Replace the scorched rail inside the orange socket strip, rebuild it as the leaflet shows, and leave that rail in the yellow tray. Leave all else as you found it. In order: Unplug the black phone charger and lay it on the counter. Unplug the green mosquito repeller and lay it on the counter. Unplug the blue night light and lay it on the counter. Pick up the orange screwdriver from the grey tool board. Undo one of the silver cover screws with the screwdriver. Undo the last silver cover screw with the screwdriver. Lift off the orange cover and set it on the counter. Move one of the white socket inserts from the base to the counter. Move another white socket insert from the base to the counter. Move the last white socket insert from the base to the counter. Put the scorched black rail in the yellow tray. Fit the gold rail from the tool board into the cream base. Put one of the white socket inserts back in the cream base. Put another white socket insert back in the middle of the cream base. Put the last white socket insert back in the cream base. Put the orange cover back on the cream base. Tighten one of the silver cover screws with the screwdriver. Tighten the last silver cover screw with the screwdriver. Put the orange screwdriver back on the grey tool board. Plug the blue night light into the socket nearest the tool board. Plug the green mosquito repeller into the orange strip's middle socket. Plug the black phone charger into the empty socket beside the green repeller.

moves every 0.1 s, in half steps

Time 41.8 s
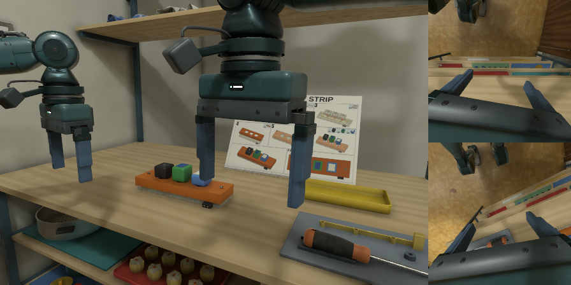C512 R511531325500600500423500564110e558487267 L434542369500600500423500564110e367499334

hold
R500496500 L500496500
R500486500e500486500 L500486500e500486500
R500472500e500472500 L500472500e500470500
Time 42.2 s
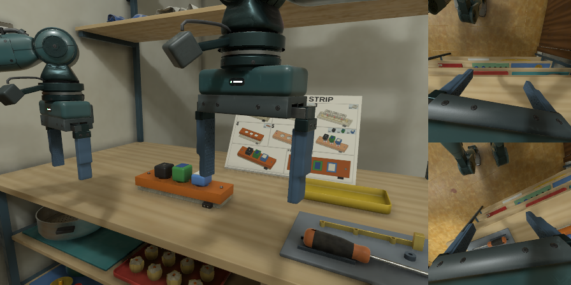C512 R511529325500600500423500564110e558486267 L434540369500600500423500564110e367498335

R500460500e500460500 L500460500e500460500
R500452500e498456499 L500450500e502458501
R500452500e498456499 L500452500e502460501
R500460500e500462500 L500462500e500464500
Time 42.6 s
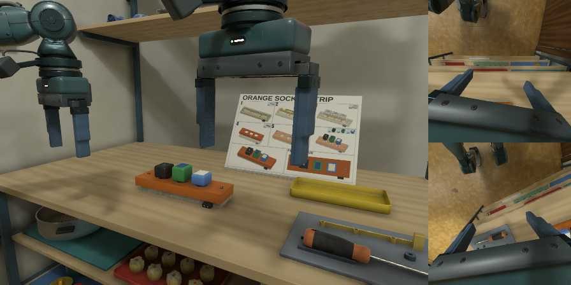C512 R511519325500600500423500564110e557477267 L434530369500600500423500564110e367489335

R500464500e500464500 L500466500e500464500
R500464500e500464500 L500464500e500462500
R500462500e500462500 L500460500e500462500
R500464500e500464500 L500462500e500464500
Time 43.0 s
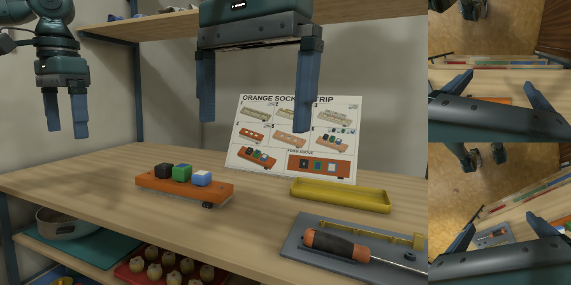C512 R511511325500600500423500564110e557469267 L434522369500600500423500564110e367481335

R500466500e500464500 L500466500e500464500
R500464500e500464500 L500464500e500464500
R500466500e500464500 L500466500e500464500
R500464500e500464500 L500464500e500464500
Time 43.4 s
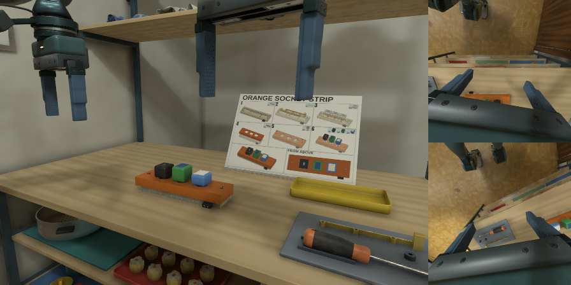C512 R511504325500600500423500564110e557461267 L434514369500600500423500564110e367473335

R500464500e500466500 L500464500e500464500
R500466500e500466500 L500466500e500466500
R500468500e500468500 L500468500e500466500
R500476500e502470501 L500476500e498468499
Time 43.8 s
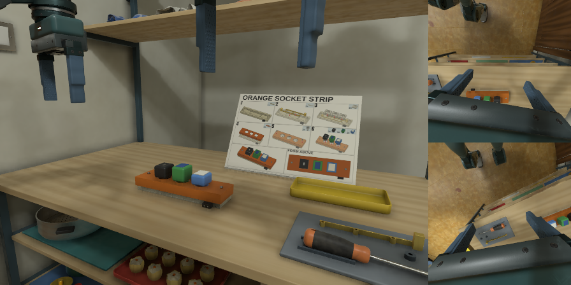C512 R511496325500600500423500564110e557454267 L434507369500600500423500563110e367466335

R500488500e502480501 L500488500e498478499
hold
hold
hold
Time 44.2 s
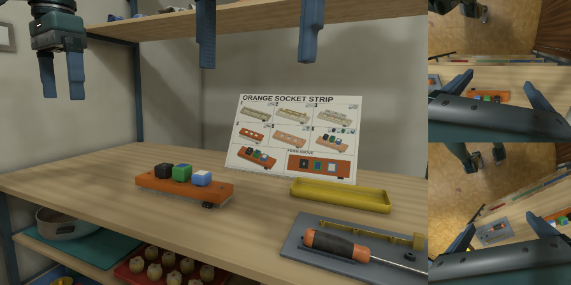C512 R511496325500600500423500564110e558452267 L434507369500600500423500564110e367463334

hold
hold
B504503505
B513509514
B523516525
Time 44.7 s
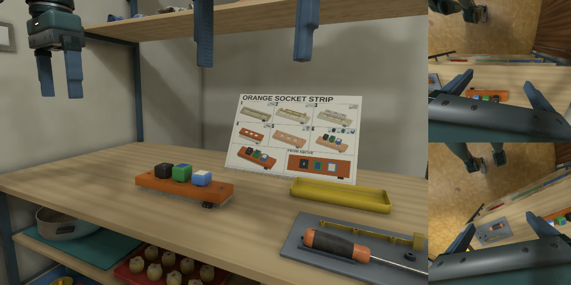C512 R509495327500600501422499563110e557452272 L431506370500600501422499562110e366463335

B532523536
B540528545
B546533551
B549536555
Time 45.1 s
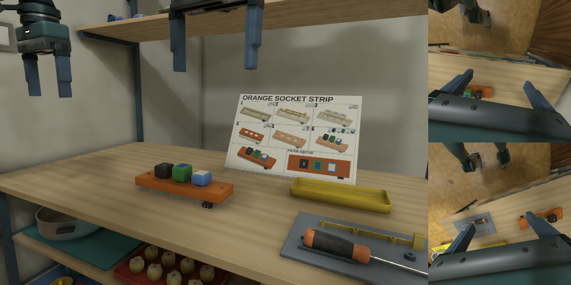C512 R498496353500600500415500552110e553452303 L416506386500600501415500552110e355463343

B551538558
B550538558
B549537556
B545533551
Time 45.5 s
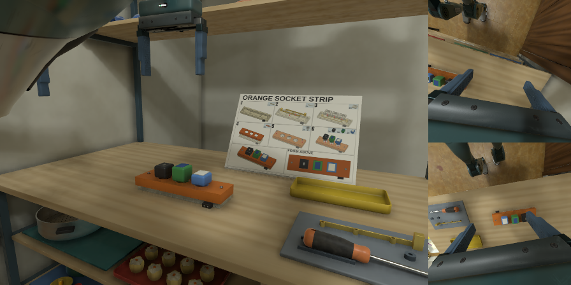C512 R477496385500600500407500537110e540452345 L390507404500600500407500537110e338463350

B540529545
B533524538
B525518529
B515510518
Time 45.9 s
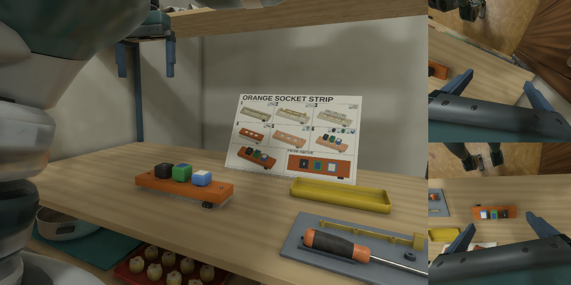C512 R460496405500600500403500526110e527452372 L372507413500600500403500526110e326463354

hold
hold
hold
hold
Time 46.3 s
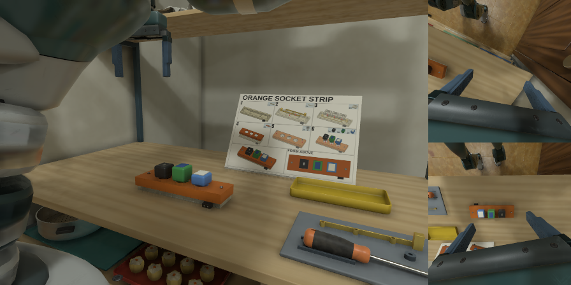C512 R459496406500600500403500525110e526452374 L370506413500600500403500524110e325463354

hold
hold
hold
hold
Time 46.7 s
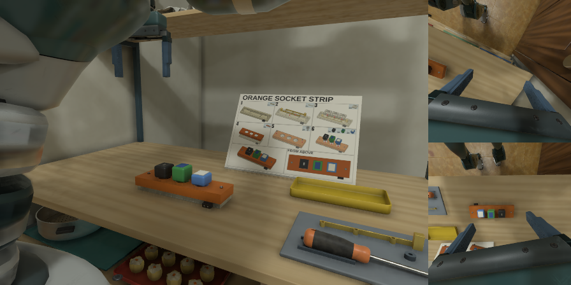C512 R459496406500600500403500525110e526452374 L370506413500600500403500524110e325463354

L501500503500502500500
L505500509500510500500
L513498516499520497500
L522498524499528497500
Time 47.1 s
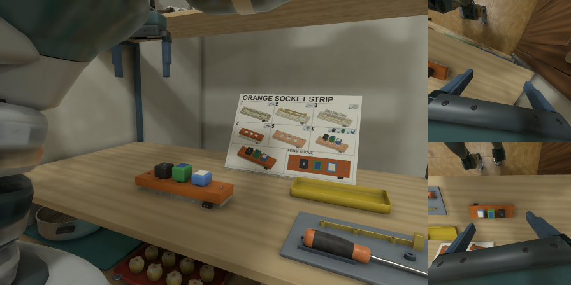C512 R459496406500600500403500525110e526452375 L371506415501600500405501532110e326462355

L534500533500536496500e518480540
L545502538500546494500e522486546
L560508544500556489500e528486553
L575512548499562487500e537488563
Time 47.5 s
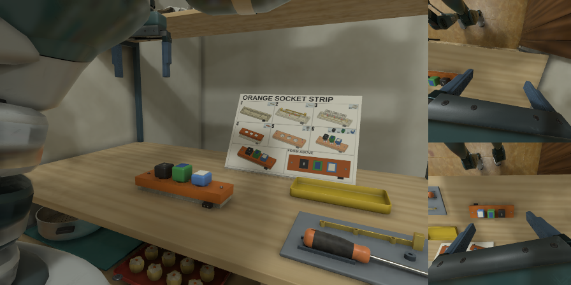C512 R459496406500600500403500525110e526452375 L381507423505600498421505561110e330458365

L591520546501566483500e543498568
L608528542501570477500e551508571
L619536536503572471500e557520571
L631542528503572467500e561536568
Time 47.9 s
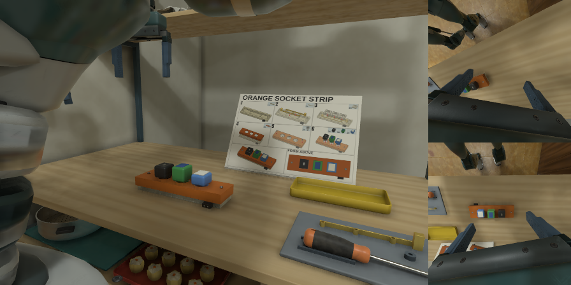C512 R459496406500600500403500525110e526452374 L403513432519598492463515592110e341459381

L638546518504568463500e561550562
L640548508504562458500e563560552
L635546497505556457500e560564542
L623542490505548457500e556562532
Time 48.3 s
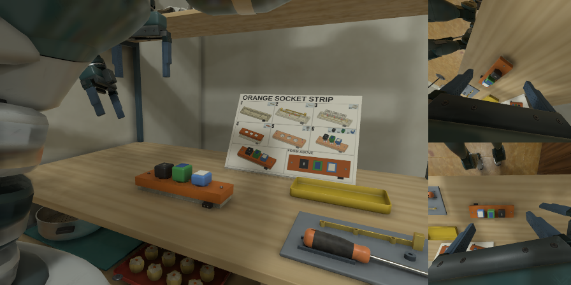C512 R459496406500600500403500525110e526452374 L433523433541589480513516598110e355471393

L611540487507540457500e550566521
L594534487505530461500
L578528484505522467500
L561520488504516474500
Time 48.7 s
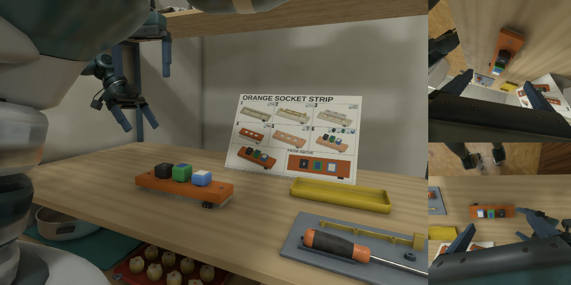C512 R459496406500600500403500525110e526452375 L454530430558576471539505592110e365483396

L542512492503510482500
L521506496502506490500
L507504499
hold
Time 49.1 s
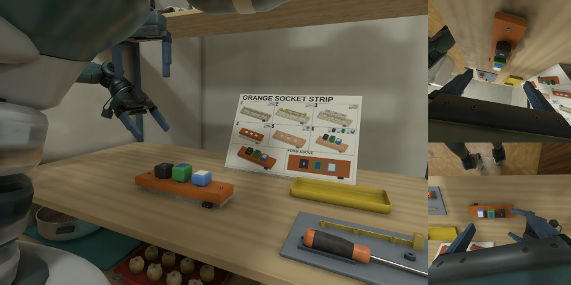C512 R459496406500600500403500525110e526452375 L460532429563571468545500589110e368487396

hold
R502504501502496501460 L501502498500500500460
R513524505505482509460 L506514496500500500460
R527550509508464516460 L514530493500500500460
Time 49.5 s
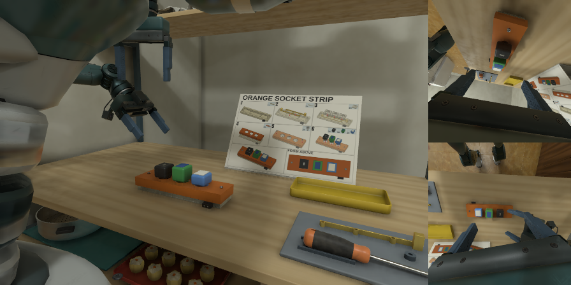C512 R460499407496600503401495516097e528453374 L460534429563571469545500589096e369488396

R540574512517448522460 L522550489500498500466
R548586515522436524466 L527560487
R550590516529432525500 L525556487
R549590518531432524500 L519540491
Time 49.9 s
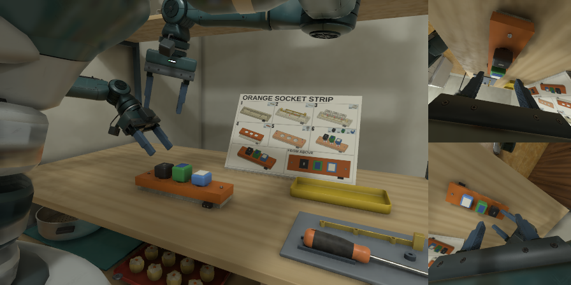C512 R470517410475596513407480468061e547469368 L466545426563571469544500590066e372493396

R550590516536434523500e580572438 L509522495
R550588516539436520500e574564431 L503506499
R550588516544438518500e561562430
R548586515546442515500
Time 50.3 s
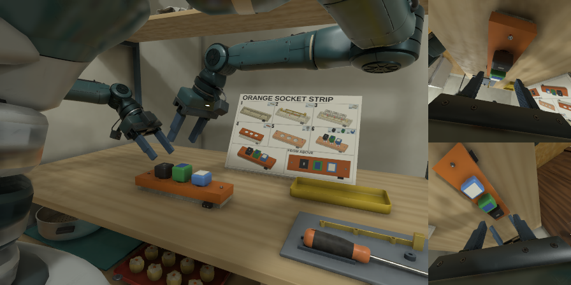C512 R481537413453585523436485425058e562483354 L466547426564571469544500590066e373495396

R544574514543450511500
R536558513537462509500
R520534508524478505500
hold
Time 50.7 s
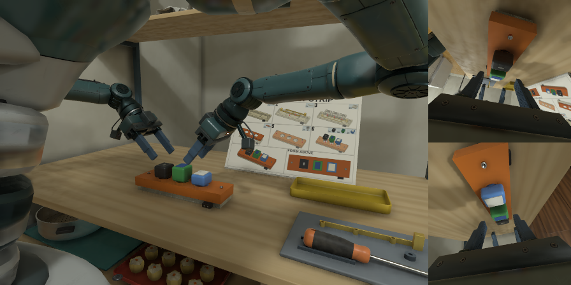C512 R487547415442576529456500410058e567492344 L466547426564571469544500590066e373495396

R500500500
hold
hold
hold
R500516500 L503514497498502499500
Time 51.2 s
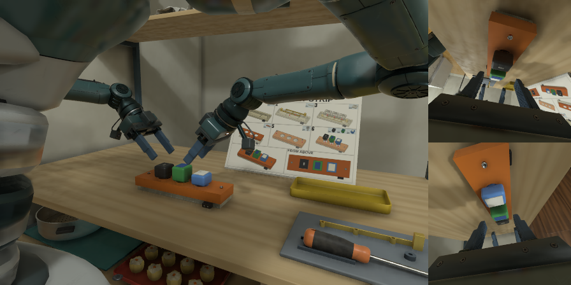C512 R487547415442577529455500411058e568492344 L466547426564571469544500590066e373495396

R503532499 L509528493
R503548499 L509538493
R502552501 L505538498
R500550500 L500536500
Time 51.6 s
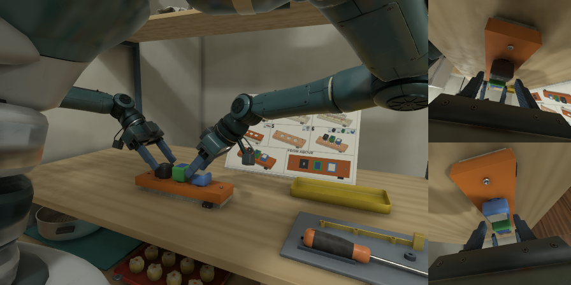C512 R488557415442577528456500410058e566497343 L468555425563570468545501589066e376498395

R500542500 L500530500
R500532500 L500518500
R500526500 L500508500502500501460
R501518498 L500502500502500501460
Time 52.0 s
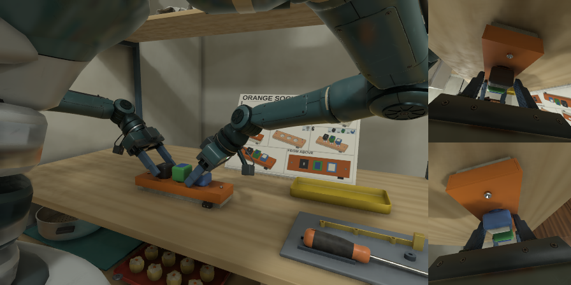C512 R488562415442576529455501410058e564500343 L468558424563571469545500589059e377500394

L499502502500500500460
L499502502498500499460
L500500500498500499460
L500502500500500500490
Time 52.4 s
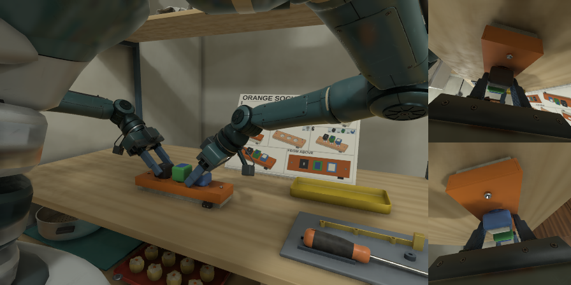C512 R488562415442576529455500410058e564500343 L468558425564570469544500590045e377501394

L500498500499500502490
L500488500499500502490
L499474502e493482506
L499460502e491478507
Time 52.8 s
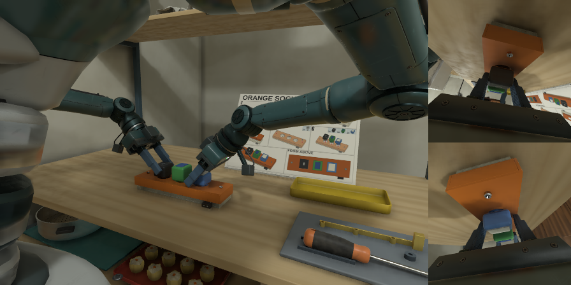C512 R487561415441576529456500410058e564500343 L468556424563571469544500590045e377499395

R503520499 L501450503e492476510
L500446504
L497452507502500501500
L489468528519502512500
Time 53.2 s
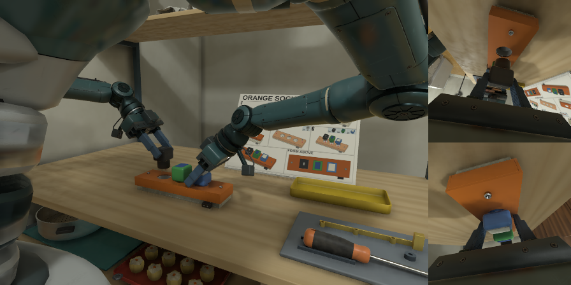C512 R488562415441576529456500410058e564500343 L467545426562572470544498590045e374494396

L478492549541506528500
L469514570554510542500
L463526580562514549500
L459530585563516556500e538454522
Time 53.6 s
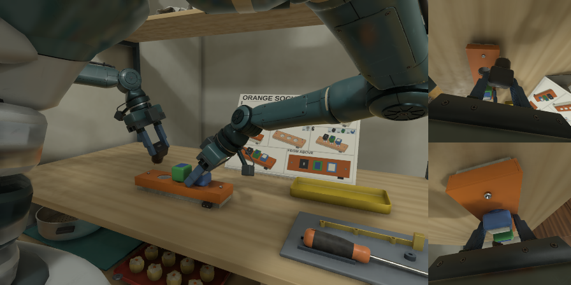C512 R488562415441576529456500410058e564500343 L460548440535594500556479580045e377485400

L457530588561516562500e552458521
L455528588558516565500e567468521
L455526588553516570500
L454522585548516572500
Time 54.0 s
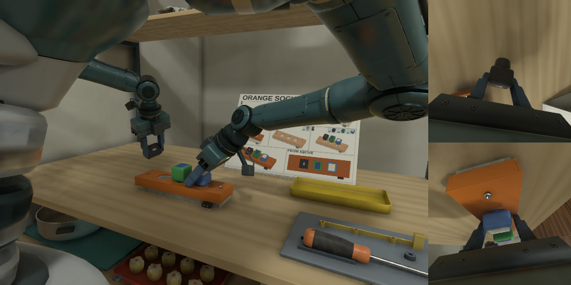C512 R488562415442576529456500410058e564500343 L451554458491592538575481563045e390479404

L458520580544514572500
L467528564534510559500
L476540547523506544500
L486552524512504524500
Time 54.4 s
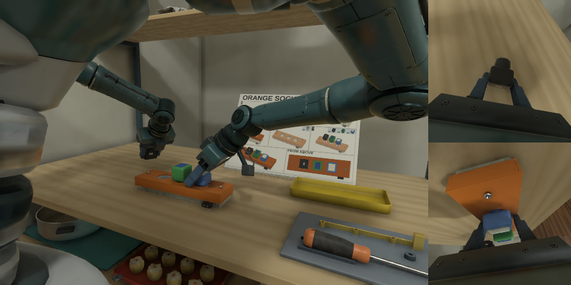C512 R488562415442576529456500410058e564500343 L445560470462572558583498556045e408484403

L495556507504502510500
L500546500
L500532500
L500516500
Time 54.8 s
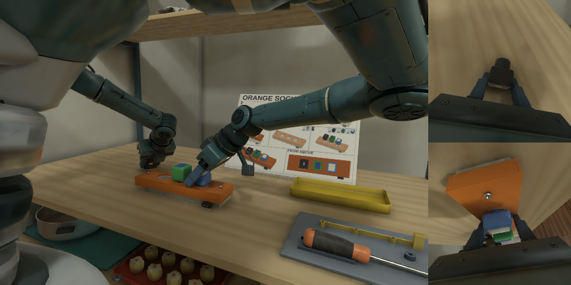C512 R488562415442576529456500410058e564500343 L444568471461571559583500555045e413491400

hold
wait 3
L499502502
L499504502
hold
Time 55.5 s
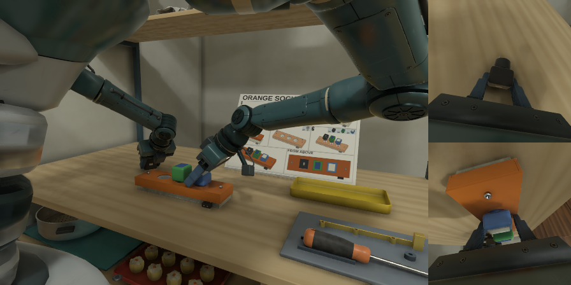C512 R488562416442576529456500410058e564500343 L444568470461571559583500555045e413491400

L501504503
hold
hold
hold
L499502502500500500521
